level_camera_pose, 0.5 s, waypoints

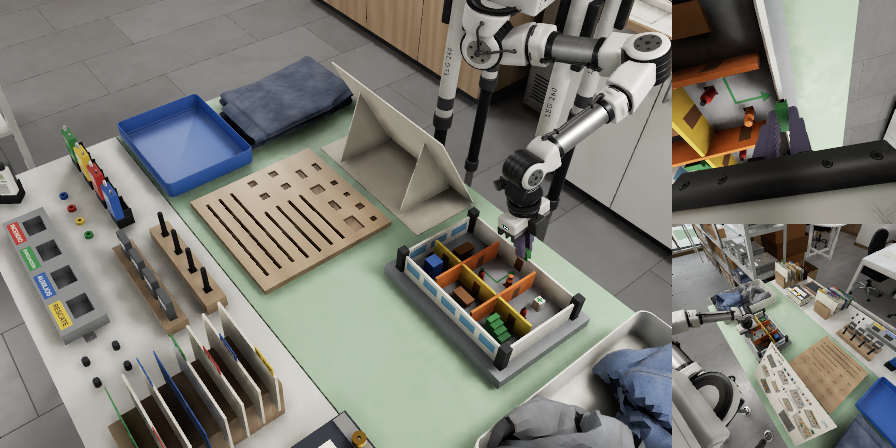R 416 1041 943, 19 98 -6, 79 -12 61, 12. Base. Camera 1138, 0 71 70, 100 0 0
R604760486519598494579488561012 B500500500

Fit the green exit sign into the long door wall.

R604761486504600492582501558000
